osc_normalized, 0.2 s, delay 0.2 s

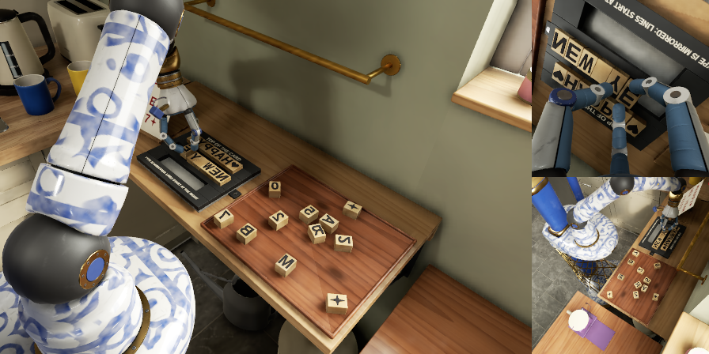R 448 284 55, -1 -33 -94, 1 94 -33, 27, tips 0 -19 145, 21 9 146, -20 9 146. Base. Camera 20 -359 605, 57 51 -65, 69 -72 4

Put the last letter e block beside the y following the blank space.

[0.001, -0.003, -0.027, 0.000, 0.000, 0.000, 0.83, 0.000, 0.000, 0.000, 0.000, 0.000, 0.000, 0.000, 0.000, 0.000, 0.000, 0.000, 0.000]
